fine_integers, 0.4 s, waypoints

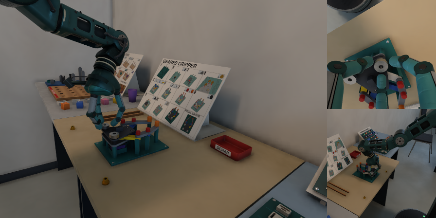R 503 -4 89, 2 0 -100, 93 37 2, 34, tips 0 -26 152, 22 13 153, -22 12 153. Base. Camera 203 -489 318, 73 61 -31, 66 -75 7
50282,-396,8866,17515,25847,158,3379,0,-2555,15216,2177,1257,15250,-2157,1245,15250,0,0,0

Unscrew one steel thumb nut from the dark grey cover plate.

50233,-431,8327,21964,22263,146,3395,0,-2561,15214,2212,1262,15261,-2192,1250,15261,-9,0,0
